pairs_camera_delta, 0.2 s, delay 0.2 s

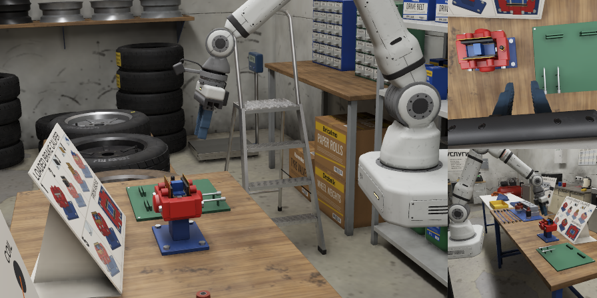R -57 -41 1544, -22 96 19, -25 -25 94, 27. Base. Camera 589, -3 -96 -26

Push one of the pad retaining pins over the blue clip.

position x=+38 y=-49 z=+76 rotation rx=-2.7 ry=-3.1 rz=+11.5 | base forward=+0 left=+0 turn_left=+0.0
